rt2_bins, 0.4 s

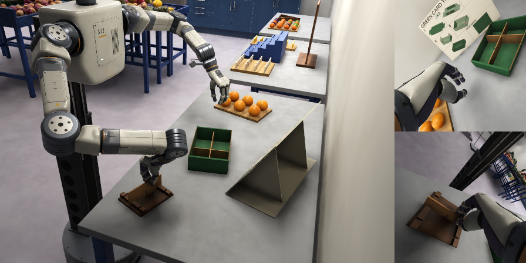R 425 -253 906, 0 0 -100, -93 36 0, 0, tips 15 40 124, 24 54 125, 6 53 126, -10 41 58, -21 40 53. L 491 288 1003, 0 0 -100, -93 38 0, 18, tips 15 -30 124, 23 -63 125, 6 -63 125, -10 -41 66, -22 -39 59. Base. Camera 862 -1040 1624, -29 82 -50, 94 35 4

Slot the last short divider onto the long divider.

0 130 132 167 128 128 125 255 128 128 128 128 128 128 128 128 128 127 129 127 128 128 128 128 128 128 128 128 128 208 128 128 128 128 128 128 128 128 128 128 128 128 128 128 128 128 128 128
